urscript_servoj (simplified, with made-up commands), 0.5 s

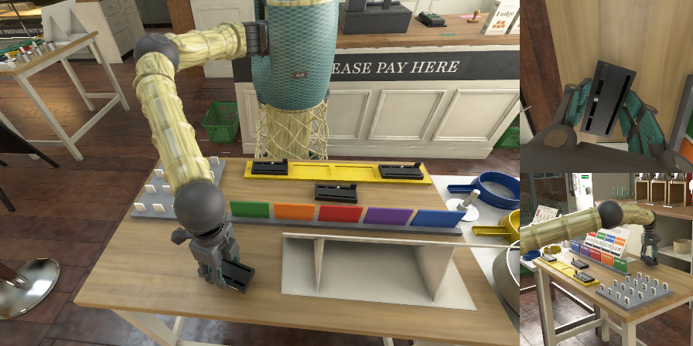R joints 104 29 58 60 -66 -76 -40, 972 -284 853, 0 0 -100, -90 43 0, 55. Torso joints 545. Base. Camera 1239 -171 1408, -72 -2 -69, 2 100 -6
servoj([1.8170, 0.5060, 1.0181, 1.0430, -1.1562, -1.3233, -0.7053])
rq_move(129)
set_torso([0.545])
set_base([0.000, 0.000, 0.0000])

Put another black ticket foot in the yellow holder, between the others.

servoj([1.9739, 0.5023, 1.0342, 1.0869, -1.1058, -1.4565, -0.5074])
rq_move(153)
set_base([0.000, 0.000, 0.0004])
